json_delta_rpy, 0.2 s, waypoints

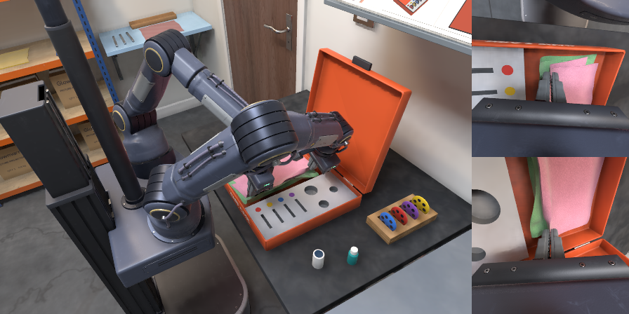R 491 -186 41, 8 43 -90, -4 90 43, 2. L 283 -184 40, -8 23 -97, 2 97 23, 3. Base. Camera 28 -776 725, 26 71 -65, 90 -43 -10

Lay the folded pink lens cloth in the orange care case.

{"right": {"position": {"x": 0.9, "y": -10.6, "z": -7.2}, "rotation": {"roll": 2.6, "pitch": 0.1, "yaw": 0.0}, "grip": 0.00}, "left": {"position": {"x": -0.2, "y": -10.6, "z": -7.9}, "rotation": {"roll": 2.6, "pitch": 0.1, "yaw": -0.5}, "grip": 0.00}, "base": {"forward": 0.1, "left": 0.0, "turn_left": 0.0}}
